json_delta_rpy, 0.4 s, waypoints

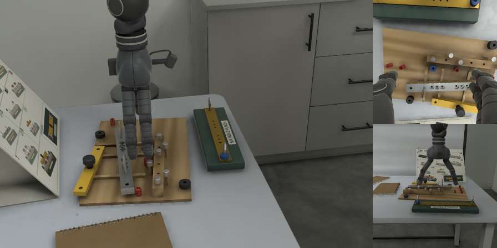R 845 87 67, -1 0 -100, -34 94 0, 152, tips 0 -92 177, 15 89 178, -15 89 178. Camera 504 907 553, 25 -84 -48, -96 -26 -3

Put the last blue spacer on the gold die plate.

{"arm": {"position": {"x": -0.1, "y": 0.0, "z": 0.1}, "grip": 0.81, "thumb": {"thumb_x": 0.0, "thumb_y": 18.3, "thumb_z": 0.3}, "index": {"index_x": 0.0, "index_y": -20.7, "index_z": 0.3}, "middle": {"middle_x": 0.0, "middle_y": -18.9, "middle_z": 0.2}}}
